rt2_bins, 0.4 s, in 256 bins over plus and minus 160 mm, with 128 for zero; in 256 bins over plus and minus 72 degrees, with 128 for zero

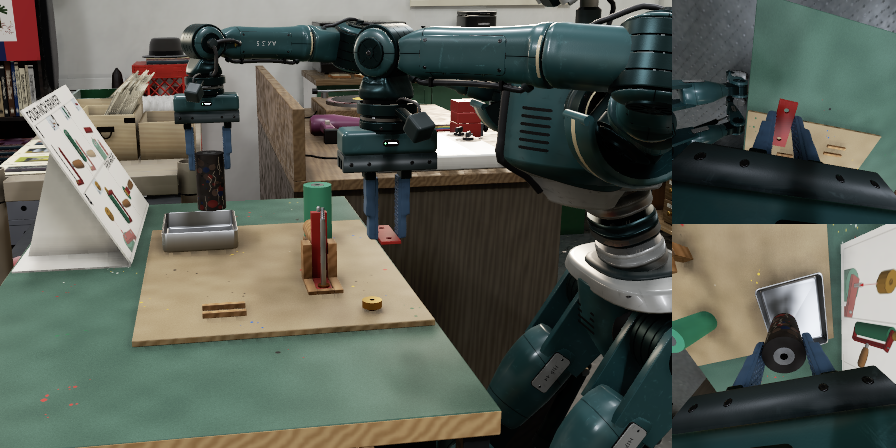R 613 -233 150, -1 0 -100, 100 0 -1, 50. L 404 290 161, 0 0 -100, 100 0 0, 23. Base. Camera 606 1238 427, -14 -96 -26, -99 15 -1

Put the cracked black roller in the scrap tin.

0 129 126 124 128 128 128 167 128 128 128 128 128 128 228 128 128 128
